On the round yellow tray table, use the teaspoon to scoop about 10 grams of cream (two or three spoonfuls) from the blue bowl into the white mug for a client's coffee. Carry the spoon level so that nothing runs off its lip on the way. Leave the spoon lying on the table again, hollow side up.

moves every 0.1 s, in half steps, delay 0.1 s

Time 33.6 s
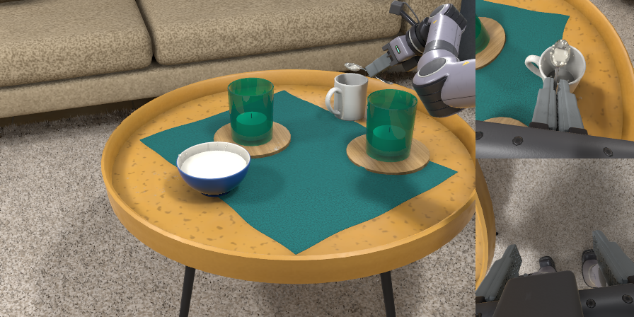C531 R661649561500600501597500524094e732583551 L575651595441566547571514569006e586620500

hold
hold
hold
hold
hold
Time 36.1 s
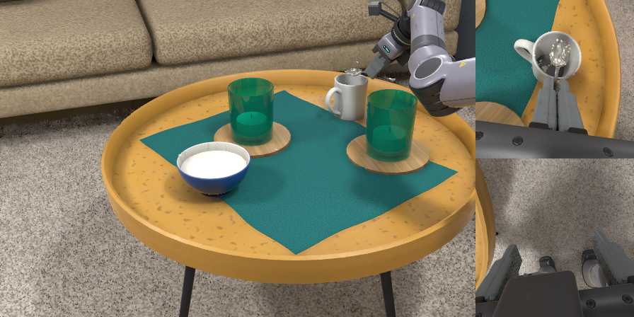C531 R661649561500600501597500524094e732583551 L575652596463580547571492570006e584619500

L498502504500492460500
L500500506500490460500
L500496506500490460500
L498494504498488462500
L496494504499486463500
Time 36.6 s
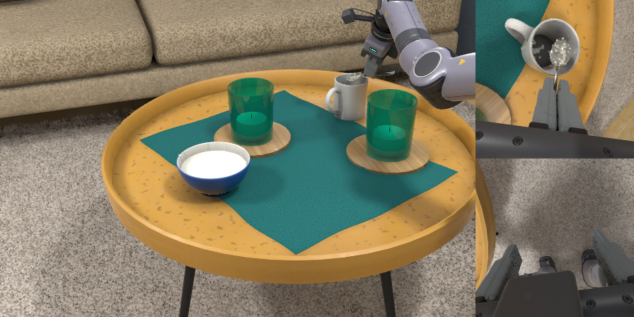C531 R661649561500600501597500524094e732583551 L575652597494589545557466575006e585616502

L498496504499486466500
L500496503499490474500
L500496503498494483500
hold
hold
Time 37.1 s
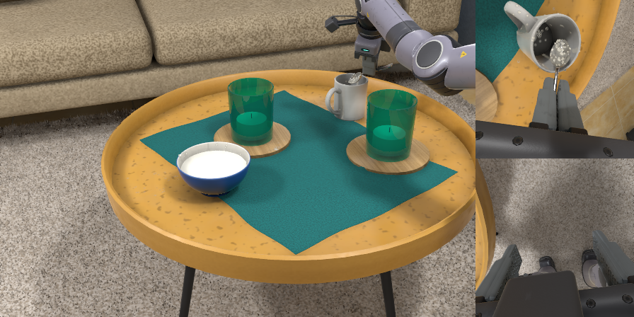C531 R661649561500600501597500524094e732583551 L575651598511589544540456580006e586612505

hold
hold
hold
hold
hold
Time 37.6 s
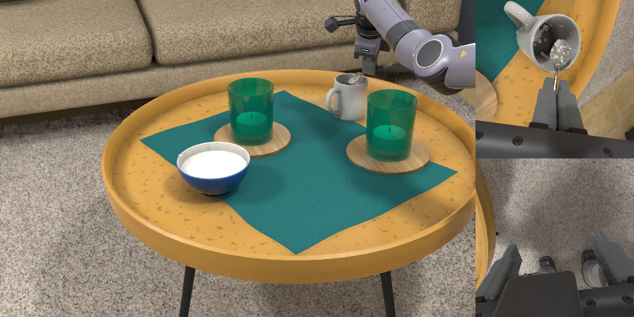C531 R661649561500600501597500524094e732583551 L575651598511589544540456580006e586612505

hold
hold
hold
hold
hold
